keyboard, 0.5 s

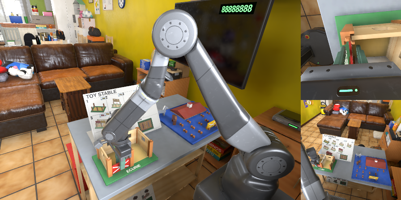R -99 570 518, -1 100 0, -58 -1 81, 28. Base. Camera 1383, 3 44 90, 100 -6 0

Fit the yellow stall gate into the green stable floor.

> d4 r49 w2
